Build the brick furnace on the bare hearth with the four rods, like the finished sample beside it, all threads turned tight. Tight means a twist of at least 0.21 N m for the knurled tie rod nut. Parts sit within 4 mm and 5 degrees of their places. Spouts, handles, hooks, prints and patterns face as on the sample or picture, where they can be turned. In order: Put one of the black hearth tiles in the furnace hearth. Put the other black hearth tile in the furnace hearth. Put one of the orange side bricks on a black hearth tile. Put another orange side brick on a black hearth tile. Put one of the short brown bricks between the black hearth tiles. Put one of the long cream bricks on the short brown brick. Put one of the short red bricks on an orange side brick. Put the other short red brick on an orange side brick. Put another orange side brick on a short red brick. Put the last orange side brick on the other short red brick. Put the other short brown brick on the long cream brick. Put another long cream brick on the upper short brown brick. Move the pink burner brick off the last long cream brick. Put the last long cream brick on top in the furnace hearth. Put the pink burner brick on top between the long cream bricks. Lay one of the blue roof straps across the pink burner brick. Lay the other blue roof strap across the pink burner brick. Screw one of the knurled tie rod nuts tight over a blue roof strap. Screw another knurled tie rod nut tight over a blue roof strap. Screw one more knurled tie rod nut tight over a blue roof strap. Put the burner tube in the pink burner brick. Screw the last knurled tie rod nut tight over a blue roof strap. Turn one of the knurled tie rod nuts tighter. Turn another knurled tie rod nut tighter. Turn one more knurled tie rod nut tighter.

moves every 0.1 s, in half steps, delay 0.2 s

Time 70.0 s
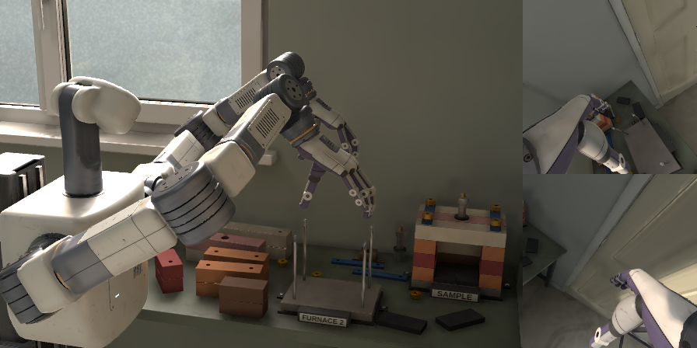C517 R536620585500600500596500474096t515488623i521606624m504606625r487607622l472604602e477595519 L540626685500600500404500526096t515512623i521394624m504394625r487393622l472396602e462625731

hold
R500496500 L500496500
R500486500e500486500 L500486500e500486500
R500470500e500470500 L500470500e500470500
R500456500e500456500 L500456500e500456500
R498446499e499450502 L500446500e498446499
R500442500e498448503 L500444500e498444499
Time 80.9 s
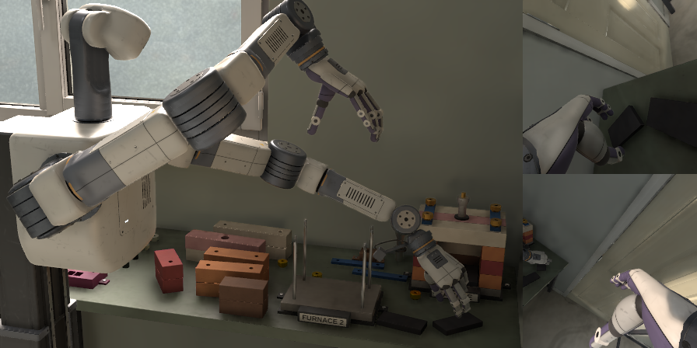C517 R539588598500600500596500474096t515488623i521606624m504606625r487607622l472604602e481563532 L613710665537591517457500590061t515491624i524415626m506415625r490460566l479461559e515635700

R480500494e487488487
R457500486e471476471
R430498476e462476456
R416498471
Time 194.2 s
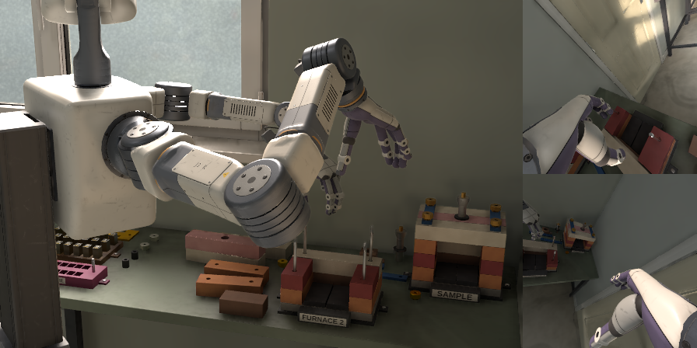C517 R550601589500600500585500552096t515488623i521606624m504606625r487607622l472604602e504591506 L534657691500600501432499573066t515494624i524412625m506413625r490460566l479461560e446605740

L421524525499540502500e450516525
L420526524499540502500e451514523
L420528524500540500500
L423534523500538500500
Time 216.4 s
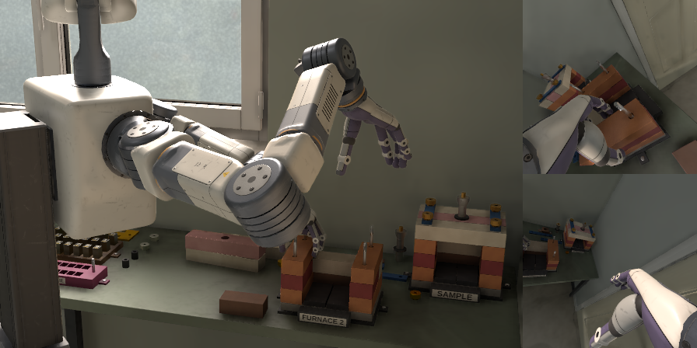C517 R550601589500600500585500552096t515488623i521606624m504606625r487607622l472604602e504591506 L526689697501600501403501526067t515494624i523412626m506412626r490460563l479461558e433618744

L473454490500466500500
L470466487500462500500
L472476489500462500500
L470488487500462500500e502506497
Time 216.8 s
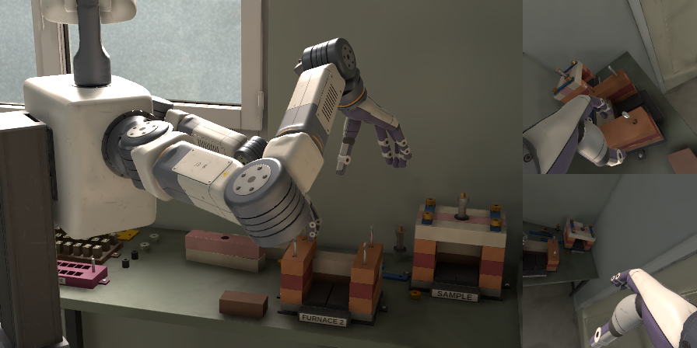C517 R550601589500600500585500552096t515488623i521606624m504606625r487607622l472604602e504591506 L522678696500600500400500509067t515494624i523412626m506412626r490460566l478461560e431616746

L472498489500462500500
L470508487500462500500
L470518487499460502500
L470522487499460502500
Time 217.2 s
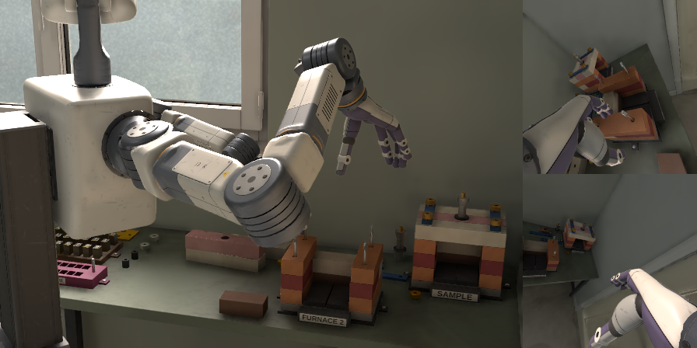C517 R550601589500600500585500552096t515488623i521606624m504606625r487607622l472604602e504591506 L517674694501600500401501486067t515494625i523412626m506412626r490460566l478461560e430617746

L472522489500462500500
L472522489500462500500
L470524487502462501500e516528479
L470524487502462501500e517528478
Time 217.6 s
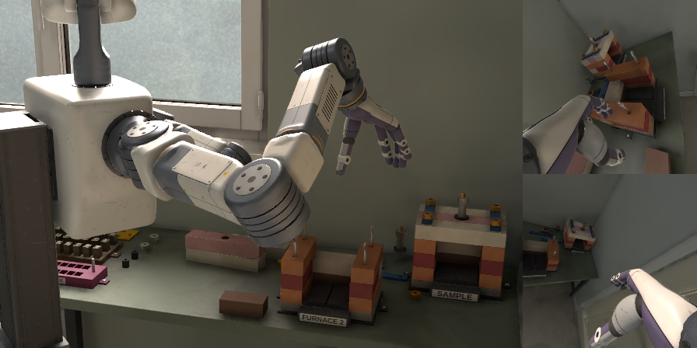C517 R550601589500600500585500552096t515488623i521606624m504606625r487607622l472604602e504591506 L510678691501600500410500457067t515494625i523412626m506412626r490460566l478461560e432623743

L470524487500462500500e515530477
L470524487500460500500
L469526489500460500500
L470532487500460500500
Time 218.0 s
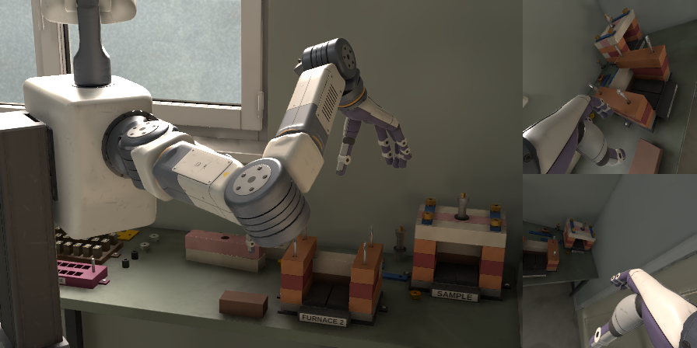C517 R550601589500600500585500552096t515488623i521606624m504606625r487607622l472604602e504591506 L504683689501600500425501434067t515494624i523412626m506412626r490460566l478461560e434630739

L470538487499462502500
L472546489501462503500
L472552489500462500500e499542466
L471558490500462500500e496542466
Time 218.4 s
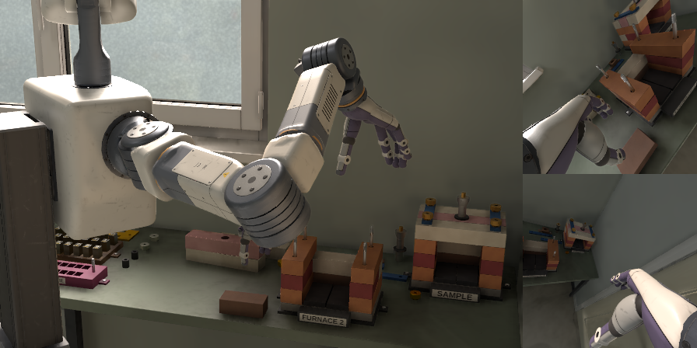C517 R550601589500600500585500552096t515488623i521606624m504606625r487607622l472604602e504591506 L498689686501600500445500416067t515494625i523412626m506412626r490460566l478461560e435638733

L471558490500464500500
L477554492500472500500
L487544494500482500500
L494532498
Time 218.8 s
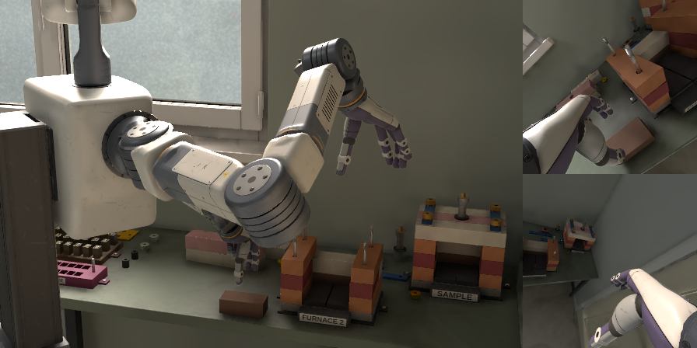C517 R550601589500600500585500552096t515488623i521606624m504606625r487607622l472604602e504591506 L493699684500600500466500406067t515494625i523412626m506412626r490460566l478461560e434647726

hold
L500504500500500500500
hold
hold
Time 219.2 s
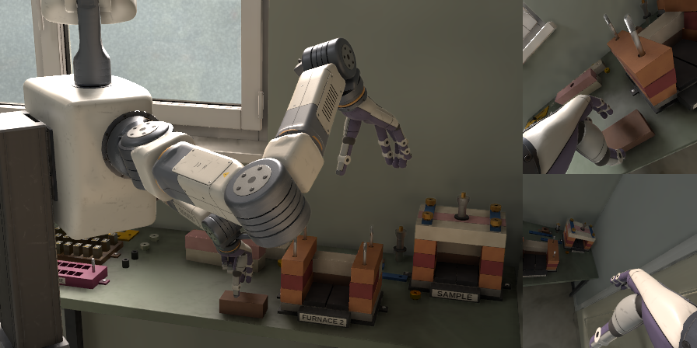C517 R550601589500600500585500552096t515488623i521606624m504606625r487607622l472604602e504591506 L490707683500600500477500403067t515494625i523412626m506412626r490460566l478461560e433651723

L501512498500502500500
L501526496
L501536496500502500500
L501534498500502500500e500504493
L500530500
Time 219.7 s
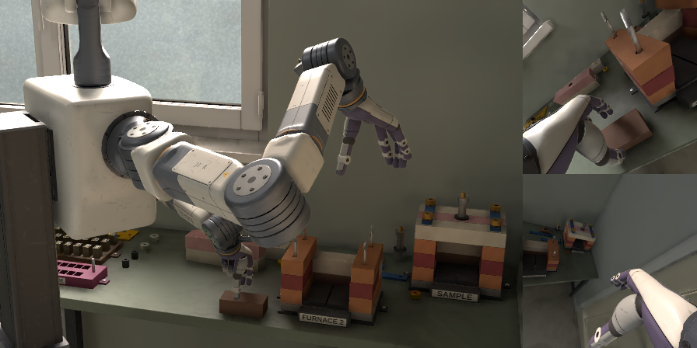C517 R550601589500600500585500552096t515488623i521606624m504606625r487607622l472604602e504591506 L490709683500600500476500403067t515494625i523412626m506412626r490460566l478461560e433651723

L500526500
L500516500
L500506500
hold
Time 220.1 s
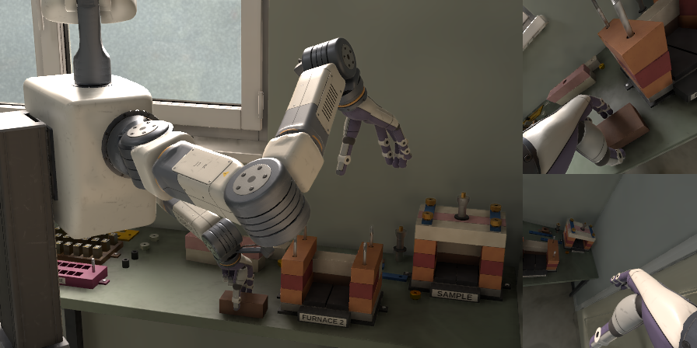C517 R550601589500600500585500552096t515488623i521606624m504606625r487607622l472604602e504591506 L490715683500600500475500403067t515494625i523412626m506412626r490460566l478461560e432653721

hold
Lt500496500i500503500m500505500
hold
Lt500496500i500503500m500505500
Lt500496500i500503500m500505500
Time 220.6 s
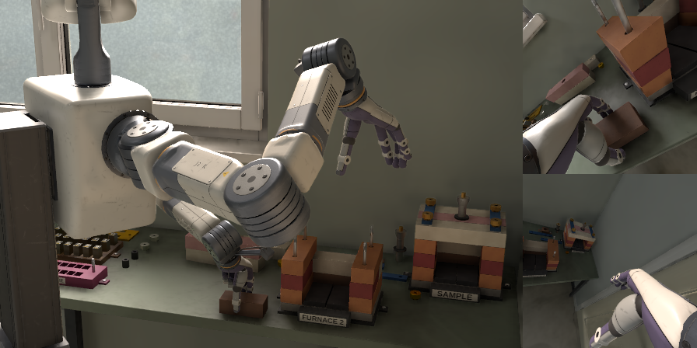C517 R550601589500600500585500552096t515488623i521606624m504606625r487607622l472604602e504591506 L490716683500600500475500403066t515493625i523413626m506413626r490460566l478461560e432653721

Lt500496500i500503500m500505500
Lt500496500i500504500m500506500
Lt500496500i500504500m500500499
Lt500501500i500504500
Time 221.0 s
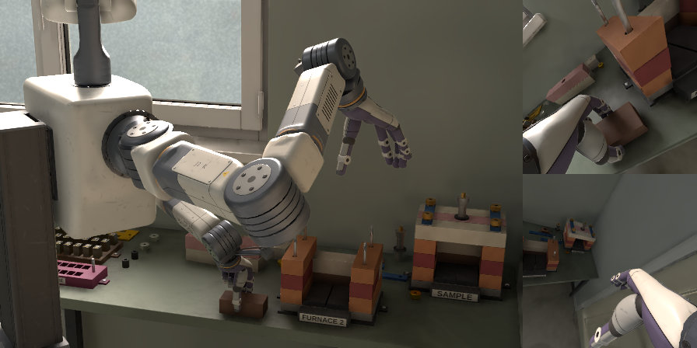C517 R550601589500600500585500552096t515488623i521606624m504606625r487607622l472604602e504591506 L490716683500600500475500403055t515488625i523417626m506419626r490460566l478461560e432653721

Li500505500
Lt500493499i500504499m500504499l501500499
Lt501477496i499511498m500512498r500499498l501499498
Lt503462490i499517496m499518495r500500497l501500497
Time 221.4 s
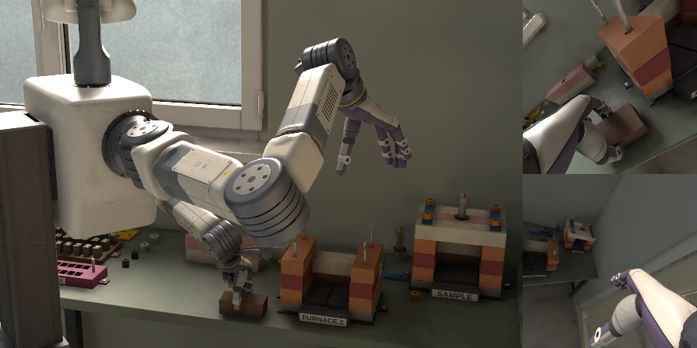C517 R550601589500600500585500552096t515488623i521606624m504606625r487607622l472604602e504591506 L490716683500600500475500403053t515488625i523421626m506419625r490460566l478461560e432653721

L500488500t504459488i498520496m499519495r500500497l501500497
L500470500t504458487i498522495m499520494r500500497l501500497
L502450501m500521494r500500497
L503436502r500500497l500500498e512480515
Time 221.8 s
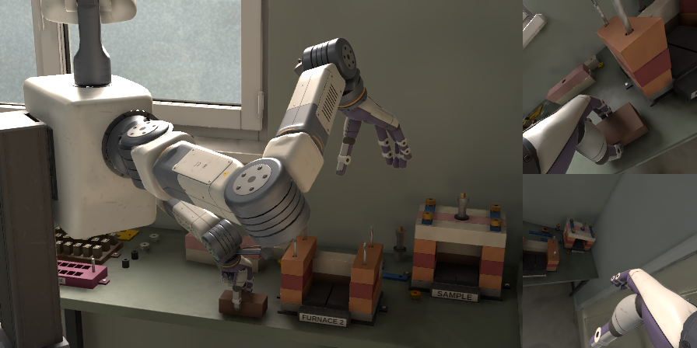C517 R550601589500600500585500552096t515488623i521606624m504606625r487607622l472604602e504591506 L490715683500600500475500403048t515485624i523422625m506422625r490460563l479461557e432653721

L506426502r500500497l500500498e518474517
L512416503e530460520
L519406508r500499497l500499498e554422531
L524396511e570386539
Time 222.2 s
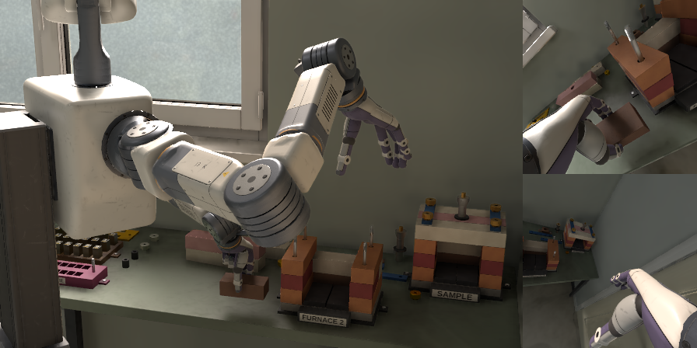C517 R550601589500600500585500552096t515488623i521606624m504606625r487607622l472604602e504591506 L491702683500600500475500403048t515485624i523423625m507423625r490460559l479461554e434649724

L527390510e569374533
L529390510r499499499l500499499e556380525
L531388511e543386519
L532390514e534386513
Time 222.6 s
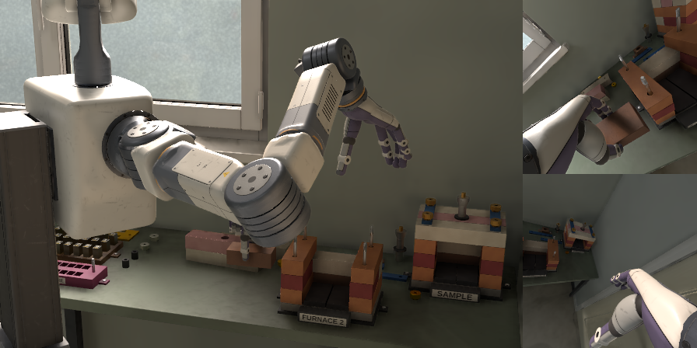C517 R550601589500600500585500552096t515488623i521606624m504606625r487607622l472604602e504591506 L496682685501600500475500403048t515485624i523423625m507423625r490459557l479460552e446630730

L543396519500502500500r500499499l500499499e529380507
L560410525e527368499
Re502502501 L578430530e524374489
L594454535e524408478
